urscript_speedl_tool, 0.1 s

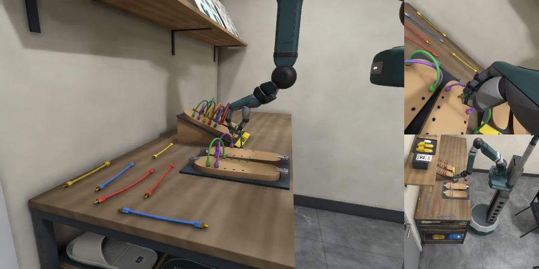R 118 192 827, -15 99 7, -88 -17 44, 2, tips 16 38 124, 24 56 125, 6 54 125. Base. Camera 307, 0 25 97, 100 -1 0

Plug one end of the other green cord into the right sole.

speedl(in_tool([0.033, 0.002, 0.052, -0.08, -0.36, -0.60]), a=5)
rq_move(255)
set_thumb([0.000, 0.000, 0.000])
set_index([0.000, 0.000, 0.000])
set_middle([0.000, 0.000, 0.000])
set_base([0.000, 0.000, 0.00])
